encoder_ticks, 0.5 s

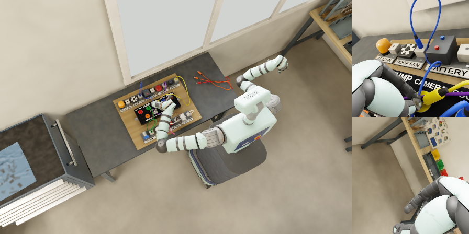R joints 68 4 65 132 -36 -122 9, 269 -519 1059, -25 -4 -97, 17 -99 0, 11, tips 13 23 104, 13 55 105, 5 37 62. L joints 30 72 -33 114 60 -95 138, 502 385 882, 25 -17 -95, -55 -84 0, 0, tips 12 -36 102, 14 -42 104, 6 -37 53. Torso joints 243. Base. Camera -154 722 2694, 26 -22 -94, -47 -88 7
2826,2098,2790,3553,1637,664,2146,11,13,23,104,13,55,105,5,37,62,2392,2863,1671,3347,2733,967,3616,0,12,-36,102,14,-42,104,6,-37,53,243,0,0,2048

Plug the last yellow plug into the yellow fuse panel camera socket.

2827,2099,2789,3553,1636,663,2146,11,13,23,104,13,56,105,5,37,62,2388,2855,1667,3342,2720,973,3617,0,16,-52,95,18,-23,94,6,-37,54,242,0,0,2048
